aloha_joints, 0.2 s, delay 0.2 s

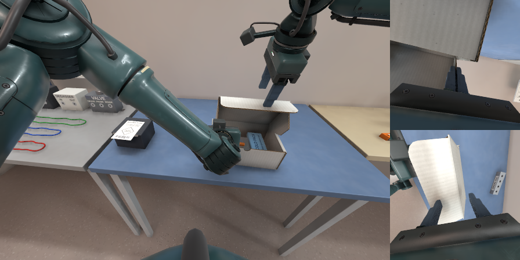R joints 133 41 -108 98 -73 88 -31, 488 -195 1097, 31 -3 -95, 95 -10 31, 65. L joints 124 -8 -126 109 -138 75 133, 506 -72 970, 94 -10 -34, 10 99 0, 2. Torso joints 309. Base. Head 0 37. Camera 116 0 1251, 80 0 -60, 0 -100 0
[2.164, -0.145, -2.200, 1.906, -2.413, 1.310, 2.317, 0.02, 2.319, 0.714, -1.887, 1.708, -1.273, 1.534, -0.536, 0.59, 0.309, 0.000, 0.000, 0.000, 0.001, 0.649]

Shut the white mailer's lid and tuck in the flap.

[2.165, -0.144, -2.195, 1.895, -2.390, 1.301, 2.298, 0.00, 2.195, 0.651, -1.930, 1.549, -1.167, 1.568, -0.643, 0.55, 0.309, 0.000, 0.000, 0.000, 0.001, 0.649]
